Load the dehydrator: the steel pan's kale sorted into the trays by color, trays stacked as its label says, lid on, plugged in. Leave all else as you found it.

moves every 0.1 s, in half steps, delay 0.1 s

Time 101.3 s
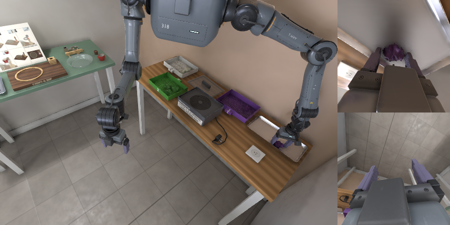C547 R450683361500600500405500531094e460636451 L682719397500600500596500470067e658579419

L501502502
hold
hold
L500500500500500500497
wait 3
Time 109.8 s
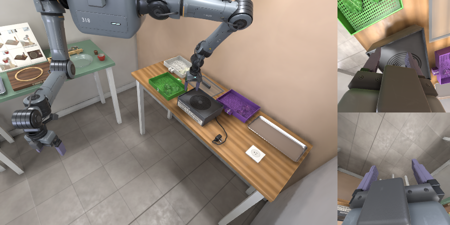C547 R379683354500600500401500513094e372636444 L549691486500600500600500508067e576559451

B502485504
B501493502
hold
hold
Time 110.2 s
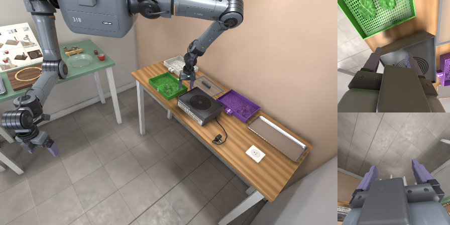C547 R373683353500600500401500511094e365636443 L541691488500600500600500509067e569559453

L500500500
hold
hold
L519500494500506500500
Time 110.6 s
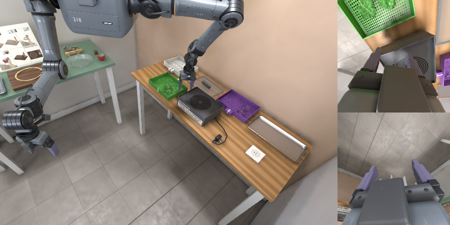C547 R374683353500600500401500511094e365636443 L541691488500600500600500509067e569559453

L543500484500516500500
L571498472500526500500
L590498466500532500500
L599500463500536500500
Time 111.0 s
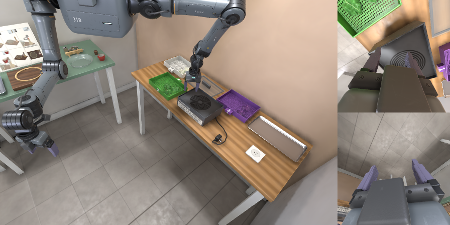C547 R373683353500600500401500511094e365636443 L552691483500600500600500495067e569556451

L601500460500536500500
L601498460500536500500
L601498460500538500500
L601500460500538500500
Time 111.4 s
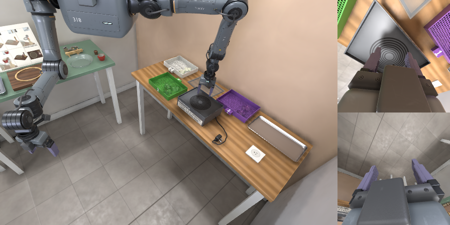C547 R373683353500600500401500511094e365636443 L575691475500600500594500467067e568551448

L601500462499536498500
L601500462499536498500
L601500462500536500503
L599508461500536500500
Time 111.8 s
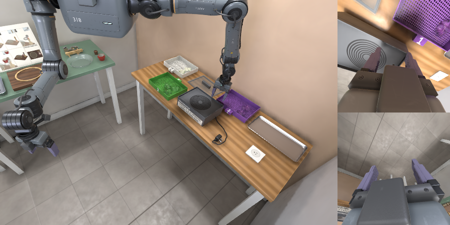C547 R373683353500600500401500511094e365636443 L597691466500600500581500442067e568552448

L591518463499534498500
L569542473499526498500
L547560482500516500500
L521556493500508500500
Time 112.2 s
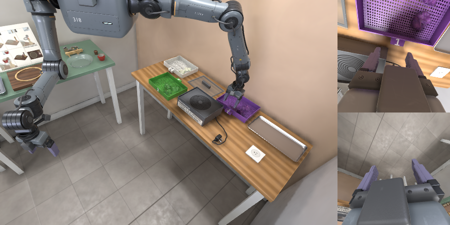C547 R374683353500600500401500511094e365636443 L616699459499600500565501424070e568567454

L508540497
L504520499
L500508500
hold
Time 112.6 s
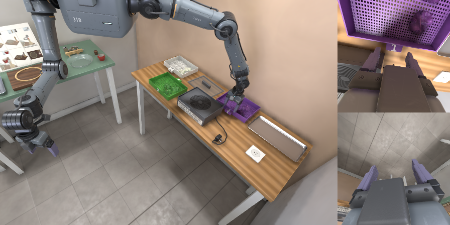C547 R373683353500600500401500511094e365636443 L617704458500600500564500424070e567574456

hold
L500514500
L500528500
L498542501
L500548500
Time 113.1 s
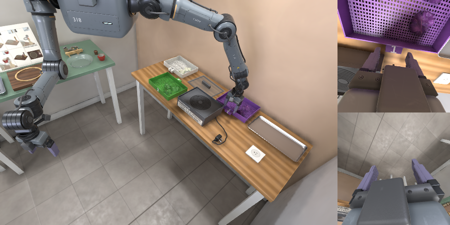C547 R373683353500600500401500511094e365636443 L617709458500600500565500424070e566580458

L499540498
L497526499501500497460
L502512499501500497460
L503506501500500500460
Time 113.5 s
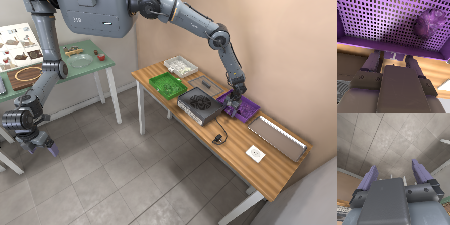C547 R373683353500600500401500511094e365636443 L617716458500600500565500424070e563587458

L503502501500500500460
L500500500500500500460
L498500501500500500490
L500500500500500500490
L500500500500500500490
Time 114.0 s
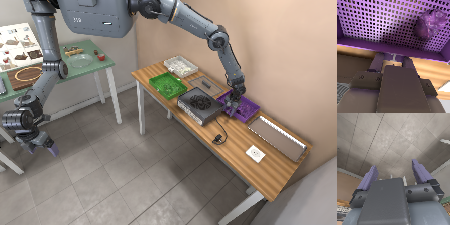C547 R373683353500600500401500511094e365636443 L617717458500600500565500424049e563589459

hold
hold
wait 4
L500480500
L500454500
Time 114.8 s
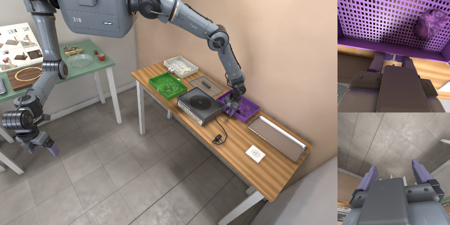C547 R373683353500600500401500511094e365636443 L616715458500600500565500424049e564586459

L506422500
L499402498
L484402497
L467416496
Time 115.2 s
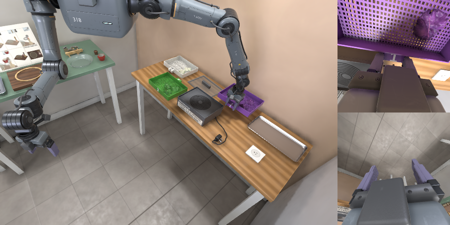C547 R374683353500600500401500511094e365636443 L615696458500600500565500424049e569564453

L437446494
L410474490
L394492487500502500500
L394498485
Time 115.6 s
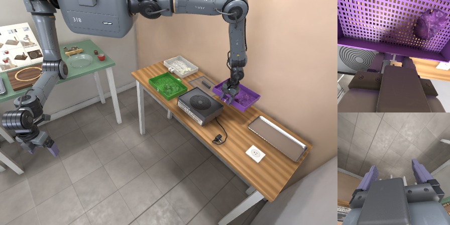C547 R373683353500600500401500511094e365636443 L597689456501600500564499423049e568549446

L394500485
L394500485
L392500487
L394500487
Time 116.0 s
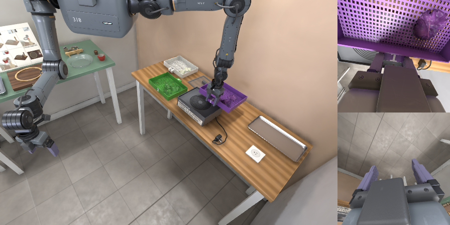C547 R373683353500600500401500511094e365636443 L574689452501600499564499423049e567544444

L394500487502502499500
L396500484
L407502487
L423506492
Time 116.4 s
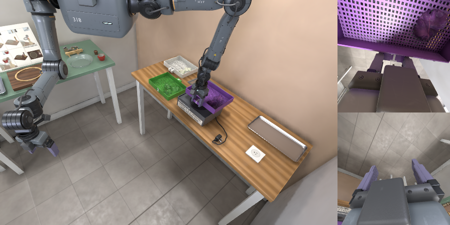C547 R373683353500600500401500511094e365636443 L553689450501600500563499422049e567544443

L452514495
L478522497
L495516497
L500504500
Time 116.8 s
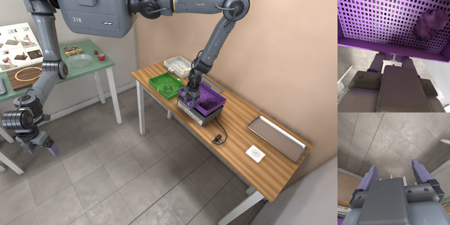C547 R373683353500600500401500511094e365636443 L544693449500600500563500423049e568551446

hold
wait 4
L503498501
hold
hold
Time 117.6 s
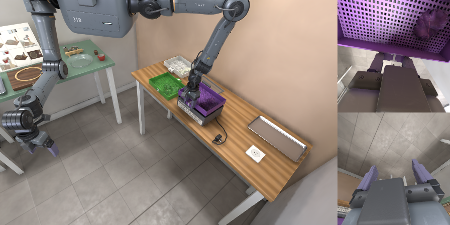C547 R373683353500600500401500511094e365636443 L544693448500600500563500423049e568550446

hold
L502500499
L501502497502500499500
L501506497
L502510499
L501512502
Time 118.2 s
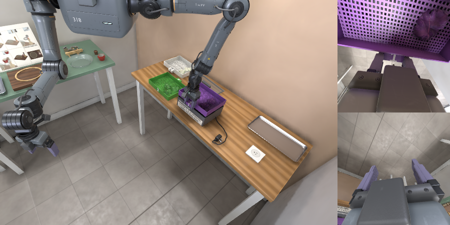C547 R373683353500600500401500511094e365636443 L545694448500600500563500423049e568551446

L500512500
L500510500
L500508500500500500521
hold
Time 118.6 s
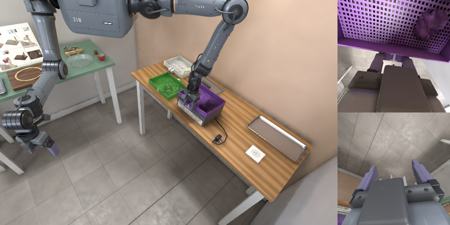C547 R373683353500600500401500511094e365636443 L545696448500600500563500423049e568554447

hold
L500502500
hold
hold
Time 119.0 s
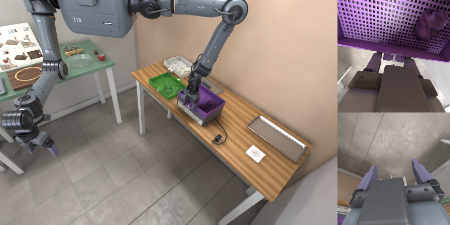C547 R373683353500600500401500511094e365636443 L545697448500600500563500423070e568555447

hold
hold
L500480500
L501456502
L501436508
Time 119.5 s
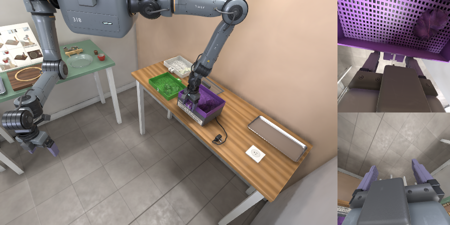C547 R373683353500600500401500511094e365636443 L545694448500600500563500422070e568550445

L495430523
L489446554
L484472584
L479490608
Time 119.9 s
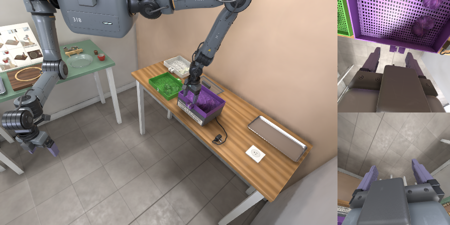C547 R374683353500600500401500511094e365636443 L544682454500600500563500423070e566540442

L477498620
L474500625
L474500625500502500500
L476500624
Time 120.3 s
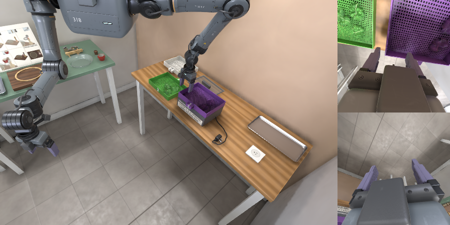C547 R373683353500600500401500511094e365636443 L539681479500600500563500423070e568549446

L478500623
L476500624
L475500622
L475502622
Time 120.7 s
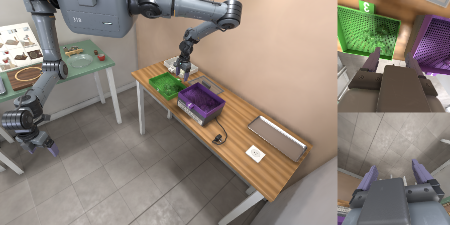C547 R373683353500600500401500511094e365636443 L533681510500600501563501422070e568569464

L476500624
L474500625
L476500624
L476500624
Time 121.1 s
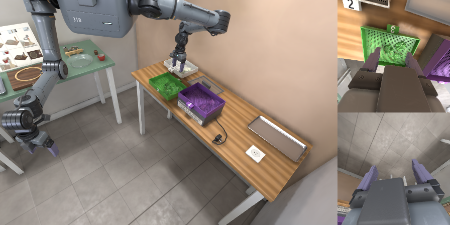C547 R373683353500600500401500511094e365636443 L528681534500600500563500422070e564579479

L475500622499502498500
L477506620
L478516611
L484542585e438532567
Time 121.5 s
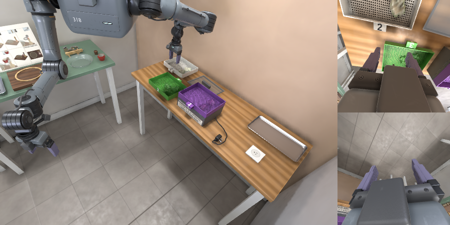C547 R373683353500600500401500511094e365636443 L523681562500600500562500421070e553586501

L489568561e441540545
L495584529e450550521
L501584510e462546506
L503568497
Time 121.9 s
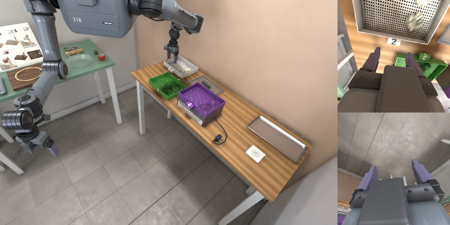C547 R373683353500600500401500511094e365636443 L520696576500600499562499421070e538597513

L503544497
L502522499
hold
hold
